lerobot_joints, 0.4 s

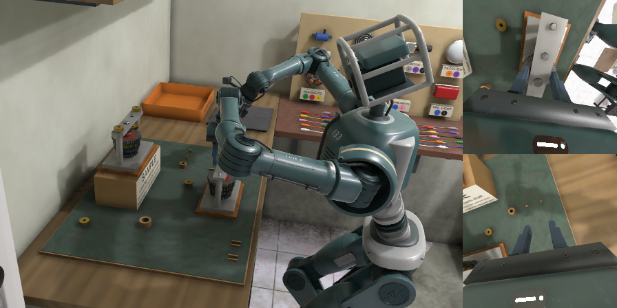R joints 120 48 -113 114 -104 68 68, 524 -199 159, 56 0 -83, 1 -100 1, 36. L joints 105 24 -91 97 -76 94 -10, 437 56 150, 0 0 -100, -99 -13 0, 43. Torso joints 284. Base. Camera 134 1255 825, 20 -86 -46, -96 -27 8
{"right_j1.pos": 120.5, "right_j2.pos": 48.3, "right_j3.pos": -113.2, "right_j4.pos": 114.1, "right_j5.pos": -103.7, "right_j6.pos": 67.7, "right_j7.pos": 68.1, "right_grip.pos": 33, "left_j1.pos": 104.8, "left_j2.pos": 23.9, "left_j3.pos": -90.7, "left_j4.pos": 96.7, "left_j5.pos": -76.0, "left_j6.pos": 93.8, "left_j7.pos": -9.6, "left_grip.pos": 39, "t1.pos": 284.2, "forward.pos": 0.0, "left.pos": 0.0, "turn_left.pos": 0.0}

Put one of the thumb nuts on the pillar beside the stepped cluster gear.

{"right_j1.pos": 122.7, "right_j2.pos": 46.7, "right_j3.pos": -109.0, "right_j4.pos": 111.2, "right_j5.pos": -93.5, "right_j6.pos": 70.2, "right_j7.pos": 57.7, "right_grip.pos": 33, "left_j1.pos": 106.5, "left_j2.pos": 24.1, "left_j3.pos": -89.2, "left_j4.pos": 94.7, "left_j5.pos": -74.3, "left_j6.pos": 95.8, "left_j7.pos": -10.4, "left_grip.pos": 46, "t1.pos": 284.1, "forward.pos": 0.1, "left.pos": 0.0, "turn_left.pos": 0.0}
